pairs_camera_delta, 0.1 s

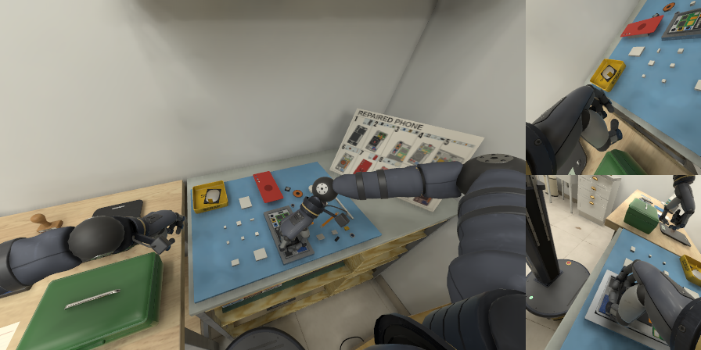R 97 241 558, 6 89 46, -95 19 -25, 0, tips 18 35 106, 19 57 108, 7 43 68, -10 41 60, -21 40 54. L -258 186 518, 0 73 68, -20 67 -72, 6, tips 18 -32 106, 18 -61 108, 7 -43 74, -10 -40 66, -21 -39 59. Base. Camera 1457, 0 -73 -68

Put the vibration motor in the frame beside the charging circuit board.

R: position x=-1 y=-1 z=+1 thumb thumb_x=+1 thumb_y=+2 thumb_z=-1 index index_x=+1 index_y=-2 index_z=-1 middle middle_x=+0 middle_y=+0 middle_z=+0 ring ring_x=+0 ring_y=+0 ring_z=+0 little little_x=+1 little_y=+0 little_z=+0 | L: position x=+0 y=+0 z=+0 grip=+1 thumb thumb_x=+0 thumb_y=+0 thumb_z=+0 index index_x=+0 index_y=+0 index_z=+0 middle middle_x=+0 middle_y=+0 middle_z=+0 ring ring_x=+0 ring_y=+0 ring_z=+0 little little_x=+0 little_y=+0 little_z=+0 | base forward=+0 left=+0 turn_left=+0.0
